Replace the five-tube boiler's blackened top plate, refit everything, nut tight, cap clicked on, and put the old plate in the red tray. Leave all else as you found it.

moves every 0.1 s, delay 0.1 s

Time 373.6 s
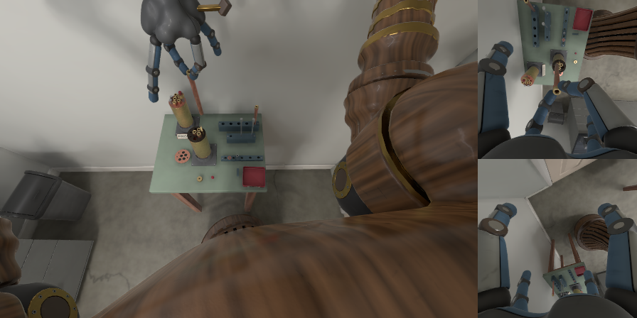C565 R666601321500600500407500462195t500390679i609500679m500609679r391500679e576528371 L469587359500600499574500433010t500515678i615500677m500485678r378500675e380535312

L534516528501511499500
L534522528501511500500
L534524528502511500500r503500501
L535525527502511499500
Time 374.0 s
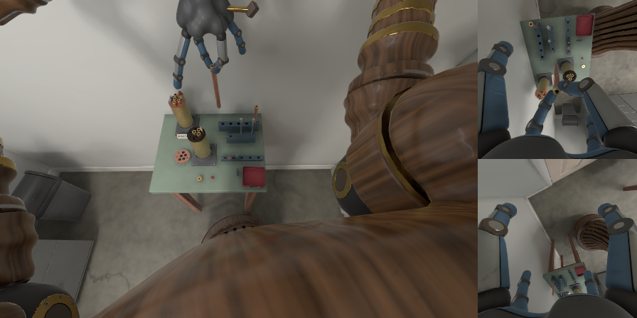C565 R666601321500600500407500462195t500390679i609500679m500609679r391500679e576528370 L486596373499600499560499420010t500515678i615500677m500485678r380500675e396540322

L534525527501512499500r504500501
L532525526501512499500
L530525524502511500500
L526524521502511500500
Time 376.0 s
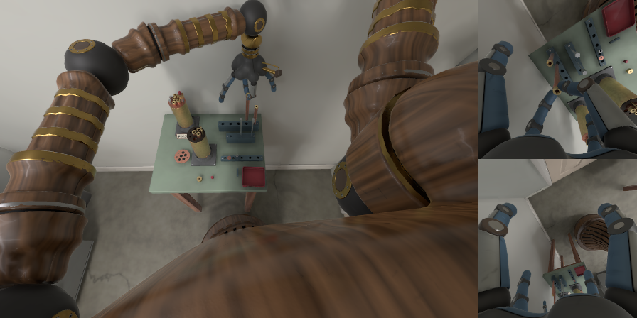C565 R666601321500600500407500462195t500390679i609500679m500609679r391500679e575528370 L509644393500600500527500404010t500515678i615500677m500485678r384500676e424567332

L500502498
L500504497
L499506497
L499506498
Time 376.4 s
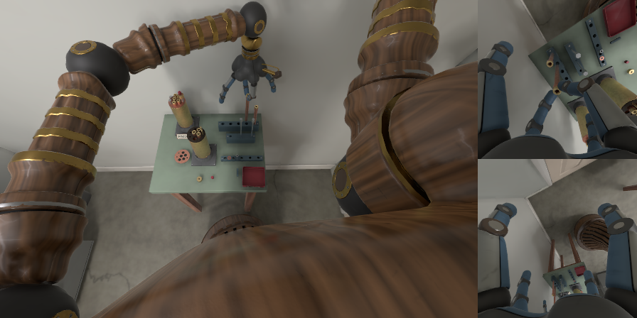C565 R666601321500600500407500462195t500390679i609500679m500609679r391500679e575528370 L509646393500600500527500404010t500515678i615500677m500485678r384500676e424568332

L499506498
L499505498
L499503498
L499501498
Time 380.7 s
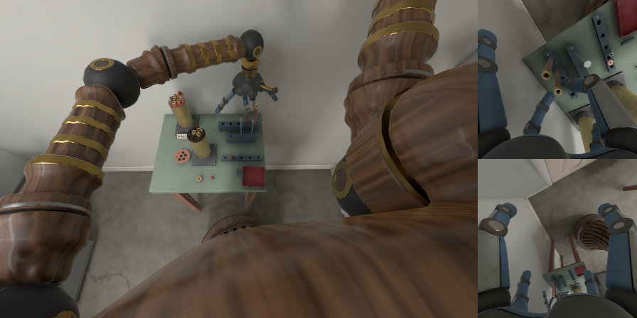C565 R666601321500600500407500462195t500390679i609500679m500609679r391500679e575528370 L509663393500600499527499404026t500523679i642500660m500477678r356500659e425577331

hold
Li502500498r499500499
L499497498t500499500m500501500r499500499
L499492498t500495498i498500502m500506497r502500502
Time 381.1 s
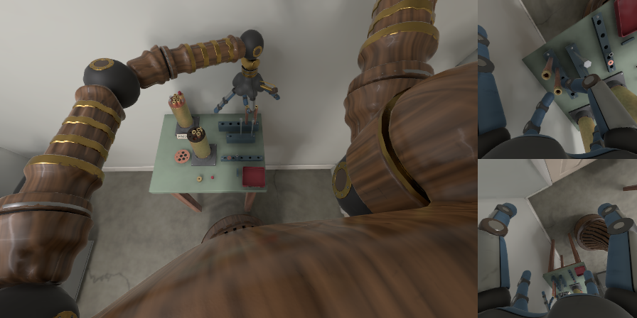C565 R666601321500600500407500462195t500390679i609500679m500609679r391500679e575528370 L509662393500600499527499404027t500523679i645500658m500477678r355500658e425577331

L499483499t500499500i501500500m500501500r499500499
L499471499500501500500t500495498i497500502m500507497r503500502
L494464495500503499500t500502501i501500499m500498502r499500499
L482466485500504499500i502500498r496500496
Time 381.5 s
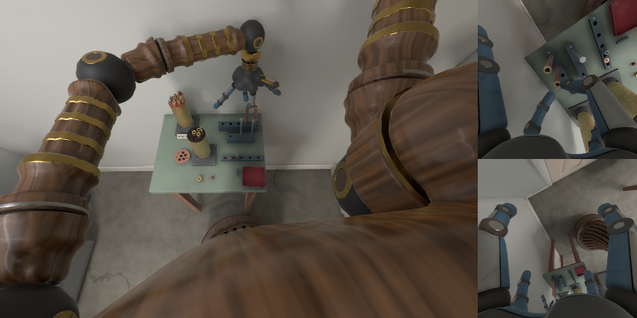C565 R666601321500600500407500462195t500390679i609500679m500609679r391500679e575528370 L508652392500600499525499403018t500519677i641500662m500482677r359500662e422571331

L468474476500504500500i503500497r497500497
L460483471500504500500i505500496r495500496e455495490
L457489468499505500500e454499487
L456491467499505500500r495500496e455498485
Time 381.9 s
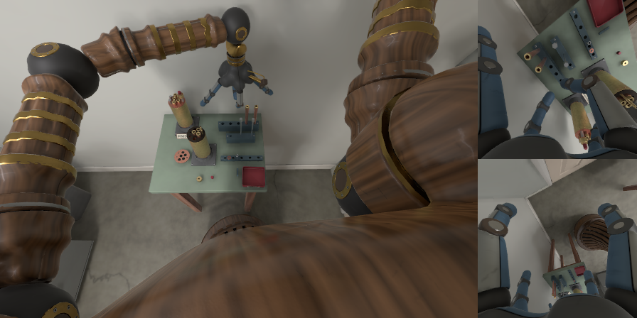C565 R666600321500600500407500462195t500390679i609500679m500609679r391500679e575528370 L490643379501600500517500402024t500522679i644500660m500478679r356500659e403567327

L457490467499504500500e455497482
L457492467499504501500
L457491467499505501500
L456492467499505500500
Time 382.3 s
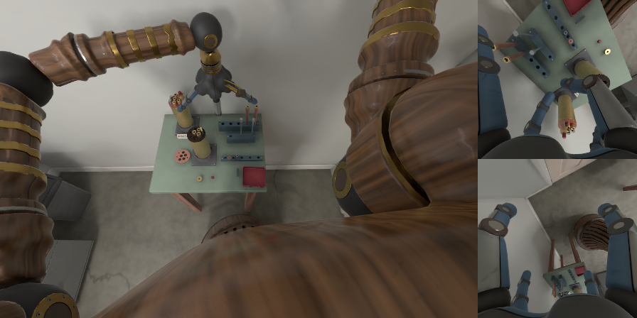C565 R666601321500600500407500462195t500390679i609500679m500609679r391500679e576528370 L474640367500600501512501401024t500522679i645500659m500478679r354500658e382564317

L456491467499504500500
L456491467499504500500
L462499471499504500500
L476516482499504501500e482513484
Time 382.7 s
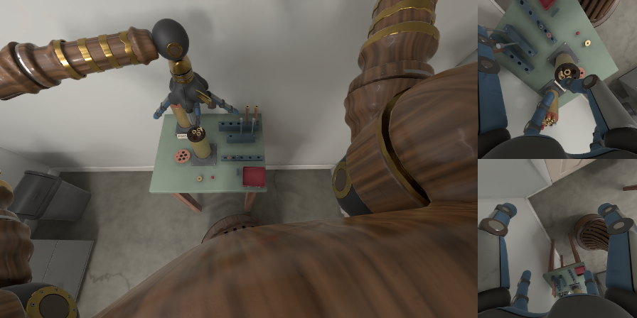C565 R666601321500600500407500462195t500390679i609500679m500609679r391500679e576528371 L455638353501600501505501400024t500522679i645500659m500478679r354500657e364562304

L489527491499503501500e494518494
L497523497
L499514499
hold
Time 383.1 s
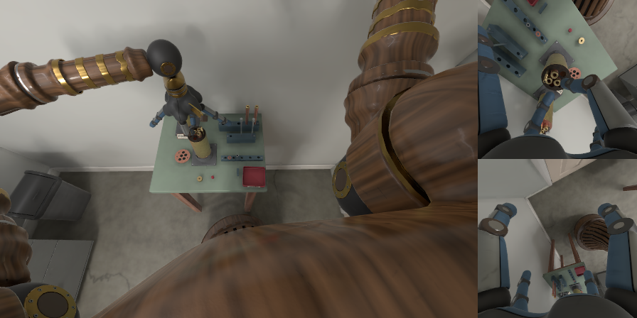C565 R666601321500600500407500462195t500390679i609500679m500609679r391500679e576528371 L454646352500600500502500400024t500522679i645500659m500478679r354500657e362568302

hold
L499499497
hold
hold
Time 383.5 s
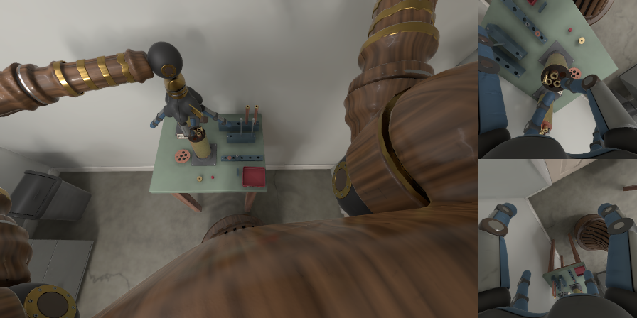C565 R666601321500600500407500462195t500390679i609500679m500609679r391500679e576528371 L454647352500600500502500400024t500522679i645500659m500478679r354500657e362568302

hold
hold
L500503499
L500508499
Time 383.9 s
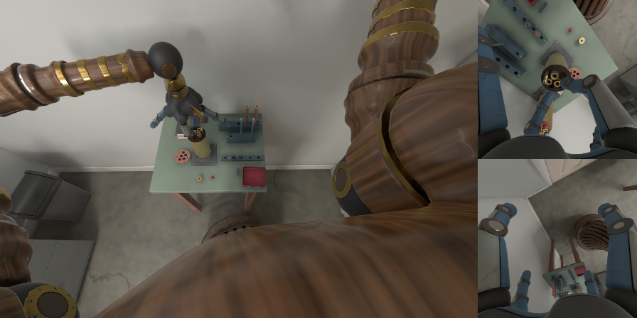C565 R666601321500600500407500462195t500390679i609500679m500609679r391500679e576528371 L454648352500600500503500400024t500522679i645500659m500478679r354500657e362568302

L500512498
L500513498
L500511499
L500508499
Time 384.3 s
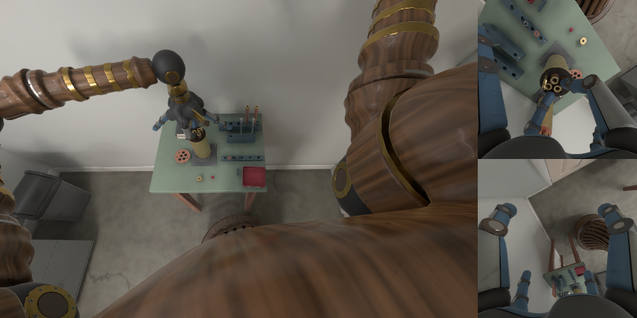C565 R666601321500600500407500462195t500390679i609500679m500609679r391500679e576528371 L454653352500600500503500400024t500522679i645500659m500478679r354500657e363571302

L499504498
hold
hold
hold
L499499498t500495500i501500499m500505500
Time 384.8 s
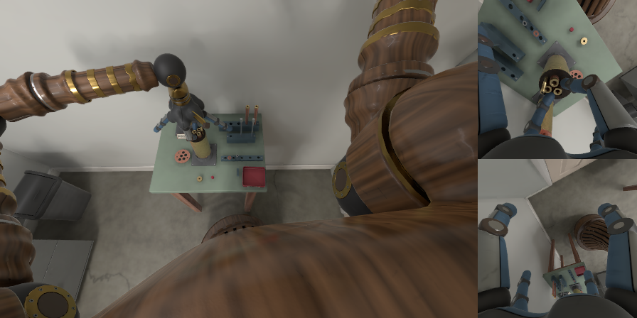C565 R666601321500600500407500462195t500390679i609500679m500609679r391500679e576528371 L454654352500600500503500400024t500522679i645500659m500478679r354500657e363572302

L499499497
Lt500495500m500506500
Lt500495500i502500498m500506500
Lt500495500m500501499
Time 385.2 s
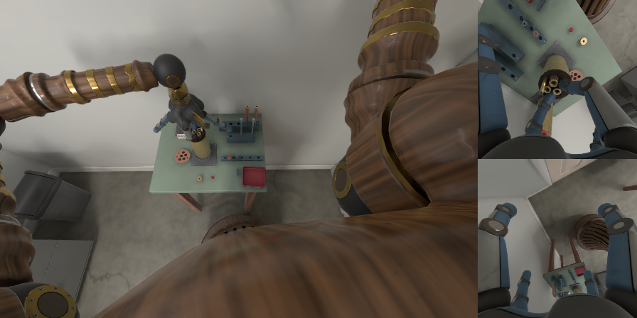C565 R666601321500600500407500462195t500390679i609500679m500609679r391500679e576528371 L454654352500600500502500400015t500517679i644500660m500483680r354500657e362572302

Lt500497498i502500498m500507496r501500501
Lt500491494i499500501m500517490r504500504
Lt500485490i496500504m500526484r507500506
Lt500483489i492500506m500527483r509500507
